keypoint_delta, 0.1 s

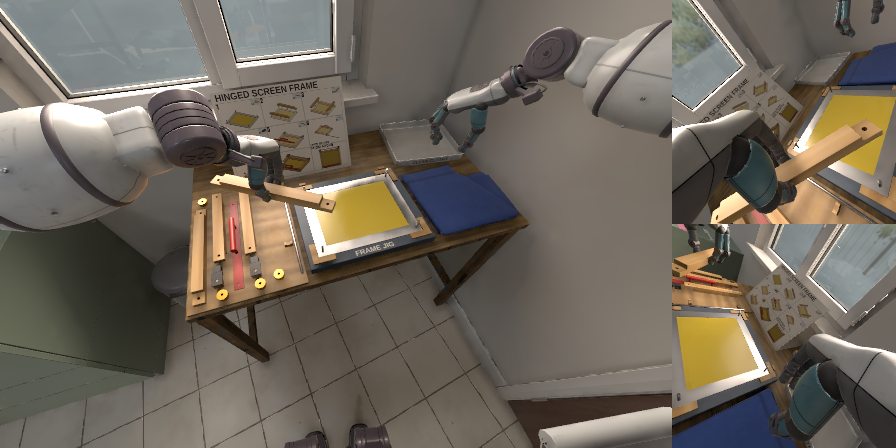R 314 417 590, 0 100 -1, -82 1 57, 50, tips 22 23 153, 30 93 155, 6 93 154. L -156 429 425, 0 100 0, -28 0 -96, 24, tips 21 -33 153, 30 -77 155, 6 -78 154. Base. Head -8 54. Camera 641, 0 80 59, 100 0 0

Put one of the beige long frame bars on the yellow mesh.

R500499500504501497496501502i500500500m500501500 L509495507504500514496500486t503469490i499521492m501510496 B500500500 E500500
